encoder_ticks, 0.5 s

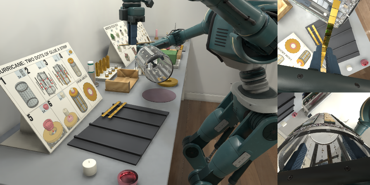R joints 55 47 -72 101 -23 54 -68, 389 -22 187, -25 97 -1, -87 -22 45, 82. L joints 123 25 -106 88 -61 91 89, 468 98 300, 0 0 -100, -50 87 0, 12. Torso joints 369. Base. Camera 397 949 459, 5 -92 -40, -100 -5 0
2671,2583,1232,3194,1791,2662,1276,82,3445,2336,843,3049,1354,3078,3056,12,369,0,0,2048

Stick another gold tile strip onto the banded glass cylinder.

2666,2583,1236,3194,1799,2663,1270,110,3436,2296,929,3107,1359,3096,2718,7,369,0,0,2048
